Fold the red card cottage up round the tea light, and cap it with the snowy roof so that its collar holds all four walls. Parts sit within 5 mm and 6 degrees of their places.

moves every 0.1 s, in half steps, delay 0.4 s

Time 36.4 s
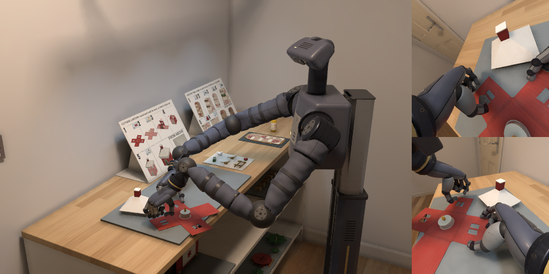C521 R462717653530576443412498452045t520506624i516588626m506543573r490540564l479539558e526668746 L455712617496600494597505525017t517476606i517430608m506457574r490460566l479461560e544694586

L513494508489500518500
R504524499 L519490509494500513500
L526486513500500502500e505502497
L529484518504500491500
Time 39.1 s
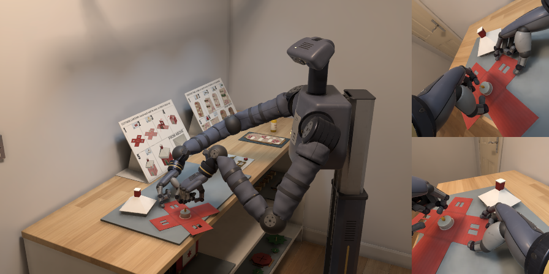C521 R462717652530576443412498452045t520506624i517588626m506543573r490540565l478539558e525668746 L481708632501600496597500525017t517476606i517430608m506457574r490460566l479461560e553701591

L446498470
L450508473
L460500476e481482491
L467472482
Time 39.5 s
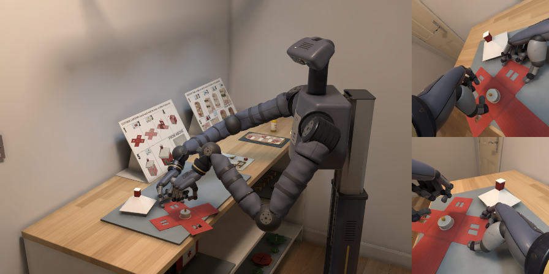C521 R462717652530576443412498452045t520506624i517588626m506543573r490540565l478539558e525668746 L472703627501600496597500525017t517476606i517430608m506457574r490460566l479461560e547697590

L489458496500500502500
L521462516499500506500
L550476536498500514500
L574494550497500518500
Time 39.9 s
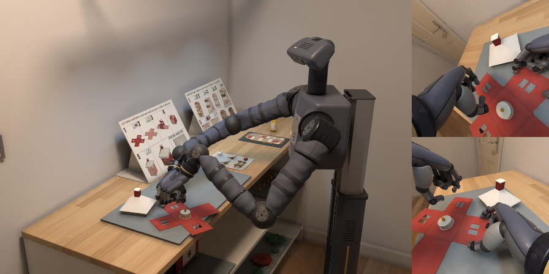C521 R462717652530576443412498452045t520505624i517588626m506543573r490540565l478539558e525668746 L463702622501600496597500525017t517476606i517430608m506457574r490460566l479461560e542693589

L587510558497500518500
L587518558497502518500
L581526555498502514500
L577538548498500510500e548528507
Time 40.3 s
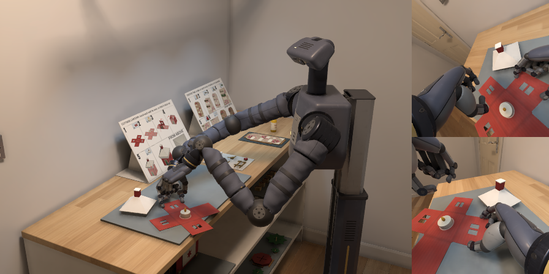C521 R462717652530576442412498452046t520505624i517588626m506543573r490540565l478539558e525668746 L468695625495600495597506525017t517476606i517430608m506457574r490460566l479461560e543694589

L568548541499500506500e548524503
L559558535e550522503
L542560526
L520558512
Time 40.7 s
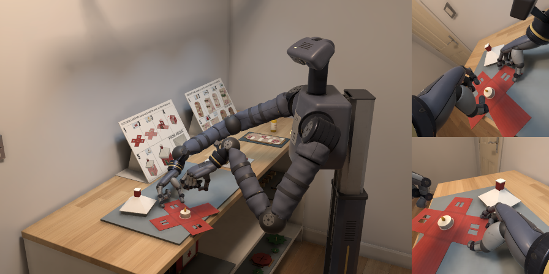C521 R462717652530576443412498452045t520505624i517588626m506543573r490540565l478539558e525668746 L489698640481598493595521524017t517476606i517430608m506457574r490460566l479461560e557704592

L506546503
L498522500
hold
L496502497
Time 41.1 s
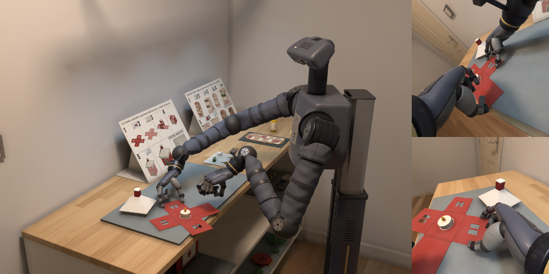C521 R462717652530576443412498452045t520506624i517588626m506543573r490540565l478539558e525668746 L500709646478597493594523524017t517476606i517430608m506457574r490460566l479461560e565707592

hold
L494488497500500498500
L489460494
L467454480503498494500
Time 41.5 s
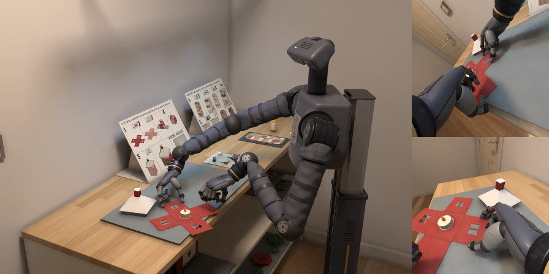C521 R462717652530576443412498452045t520506624i517588626m506543573r490540565l478539558e525668746 L501715647479597492595522523017t517476606i517430608m506457574r490460566l479461560e568708591

L438474460505498485500e456482494
L420492447506498481500e454476486
L415498444507498481500e456476484
L415498444509498481500
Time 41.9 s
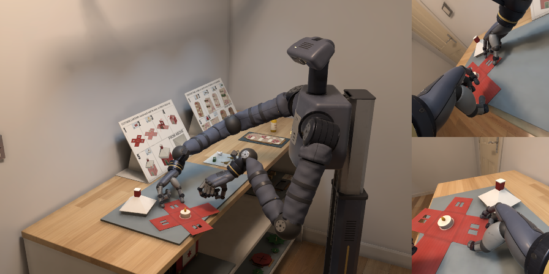C521 R462717653530576443412498452045t520506624i517588626m506543573r490540565l478539558e525668746 L498708645481598493595520524017t517476606i517430608m506457574r490460566l479461560e564707592

L413498444507498481500
L415500442507498481500
L415500444507498483500
L415500444507498483500
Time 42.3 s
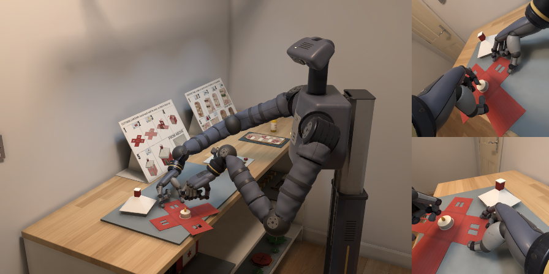C521 R462717652530576443412498452045t520505624i517588626m506543573r490540565l478539558e525668746 L483707635494600498596506526017t517476606i517430608m506457574r490460566l479461560e556703590

L415500444507498481500
L424508450507498483500
L442524461504498489500
L463540477501498494500
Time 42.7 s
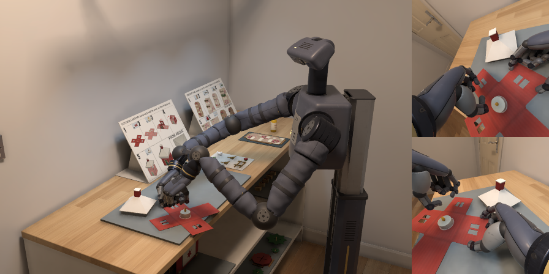C521 R462717652530576443412498452045t520505624i517588626m506543573r490540565l478539558e525668746 L466706623509600503596490527017t517476606i517430608m506457574r490460566l479461560e545696589

L485548491500498498500
L498540500
L500522500
hold
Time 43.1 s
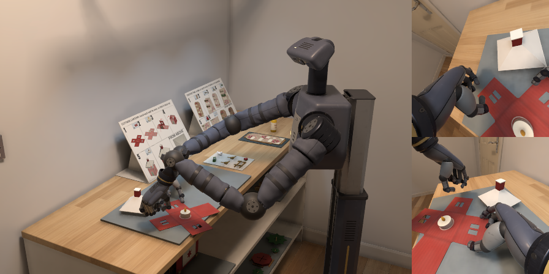C521 R462717652530576443412498452045t520505624i517588626m506543573r490540565l478539558e525668746 L451710613521597509593477528017t517476606i517430608m506457574r490460566l479461560e534686590

hold
hold
hold
hold
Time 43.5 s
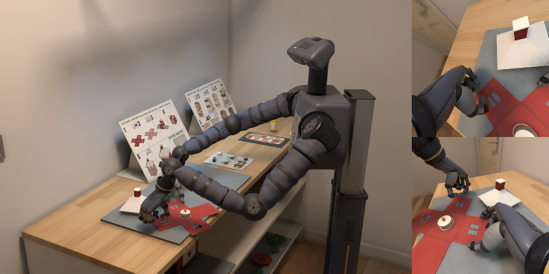C521 R462717652530576443412498452045t520505624i517588626m506543573r490540565l478539558e525668746 L451715613521597509593477528017t517476606i517430608m506457574r490460566l479461560e536688591

L496504499
hold
L496504499
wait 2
R504520499502498498500 L498514498
R506518501500498502500 L500524500
R506516501499500504500 L500524500
R504514499499500504500 L500518500
L504510503
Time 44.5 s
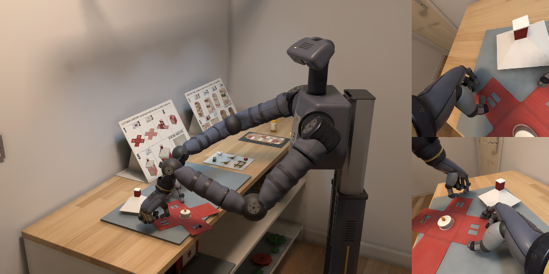C521 R462717652530576442412498452045t520505624i516588626m506543573r490540565l478539558e526668746 L451716613521597509593478528017t517476606i517430608m506457574r490460566l479461560e536689591

L509504506
L511504506
L511504506
L507498505497502504500i500500501
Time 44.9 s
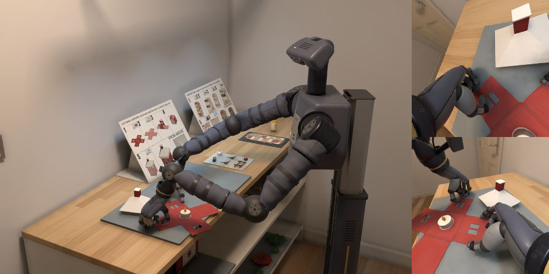C521 R462717653528576441413495452045t521506624i515588626m506543573r490540565l478539558e526669747 L452720613521597509593478528017t517476606i517430607m506457574r490460566l479461560e538690591

Ri500499500 L506490503494502509500
R504516499 L505482505491500515500
R504518499502500498500 L507480505489500518500
R504518499505500497500 L511478508486500522500
